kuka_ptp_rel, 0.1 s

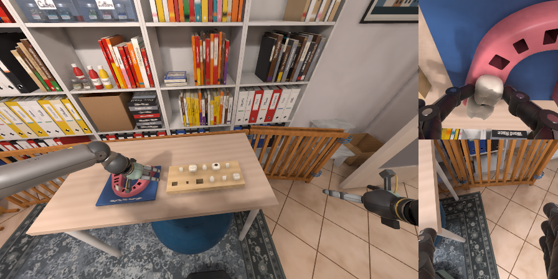R joints 21 134 -75 139 8 -16 -166, 356 -529 962, 67 -14 -73, -15 -99 5, 126, tips 0 -75 145, 23 74 147, 0 74 147, -23 74 147. L joints 80 57 -100 101 -54 -22 34, 595 315 808, 39 -2 -92, 5 100 0, 30, tips 0 25 145, 23 -86 140, 0 -23 147, -23 -86 140. Torso joints 702. Base. Camera 137 -7 1442, 75 -5 -66, -7 -100 0

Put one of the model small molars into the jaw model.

L: PTP_REL {A1 0.08, A2 0.02, A3 0.05, A4 0.11, A5 -0.14, A6 -0.01, A7 0.10}
L: GRIP(30.2)
L: SET_thumb({thumb_x 0.0, thumb_y 6.3, thumb_z 1.1})
L: SET_middle({middle_x 0.0, middle_y -8.9, middle_z 2.0})
